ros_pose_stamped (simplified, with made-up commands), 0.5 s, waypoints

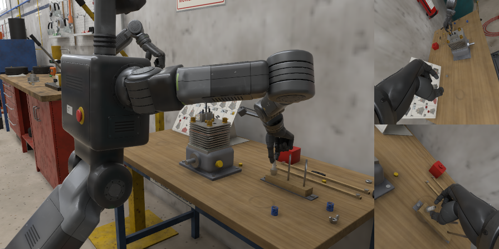R 507 -249 852, -1 -1 -100, 97 25 -1, 11, tips 15 28 124, 15 66 126, 6 43 74, -10 40 66, -21 39 60. L 410 364 1113, -1 0 -100, -50 87 0, 15, tips 15 -26 124, 15 -68 125, 7 -43 74, -10 -40 66, -22 -39 60. Base. Camera -352 -892 1233, 58 78 -24, 80 -60 -1
right_pose: {position: {x: 0.5067, y: -0.2491, z: 0.8521}, orientation: {x: -0.611, y: -0.792, z: 0.005, w: 0.001}}
right_gripper: {position: 0.0112}
right_thumb: {thumb_x: 0.0149, thumb_y: 0.0283, thumb_z: 0.1242}
right_index: {index_x: 0.0153, index_y: 0.0655, index_z: 0.1258}
right_middle: {middle_x: 0.0063, middle_y: 0.0435, middle_z: 0.0742}
right_ring: {ring_x: -0.0098, ring_y: 0.0403, ring_z: 0.0660}
right_little: {little_x: -0.0213, little_y: 0.0390, little_z: 0.0596}
left_pose: {position: {x: 0.4096, y: 0.3638, z: 1.1133}, orientation: {x: 0.258, y: -0.966, z: 0.001, w: 0.004}}
left_gripper: {position: 0.0146}
left_thumb: {thumb_x: 0.0153, thumb_y: -0.0260, thumb_z: 0.1240}
left_index: {index_x: 0.0153, index_y: -0.0678, index_z: 0.1252}
left_middle: {middle_x: 0.0065, middle_y: -0.0434, middle_z: 0.0740}
left_ring: {ring_x: -0.0098, ring_y: -0.0403, ring_z: 0.0660}
left_little: {little_x: -0.0217, little_y: -0.0389, little_z: 0.0599}
base: {forward: 0.0000, left: 0.0000, turn_left: 0.000}

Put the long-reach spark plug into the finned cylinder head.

right_pose: {position: {x: 0.5065, y: -0.2494, z: 0.8398}, orientation: {x: -0.611, y: -0.792, z: 0.004, w: 0.000}}
right_gripper: {position: 0.0082}
right_thumb: {thumb_x: 0.0149, thumb_y: 0.0313, thumb_z: 0.1242}
right_index: {index_x: 0.0153, index_y: 0.0615, index_z: 0.1258}
right_middle: {middle_x: 0.0065, middle_y: 0.0435, middle_z: 0.0747}
right_little: {little_x: -0.0210, little_y: 0.0390, little_z: 0.0597}
left_pose: {position: {x: 0.4096, y: 0.3638, z: 1.1134}, orientation: {x: 0.258, y: -0.966, z: 0.001, w: 0.003}}
left_gripper: {position: 0.0144}
left_thumb: {thumb_x: 0.0156, thumb_y: -0.0262, thumb_z: 0.1240}
left_index: {index_x: 0.0153, index_y: -0.0676, index_z: 0.1251}
left_middle: {middle_x: 0.0065, middle_y: -0.0435, middle_z: 0.0742}
left_ring: {ring_x: -0.0098, ring_y: -0.0403, ring_z: 0.0655}
left_little: {little_x: -0.0215, little_y: -0.0389, little_z: 0.0600}
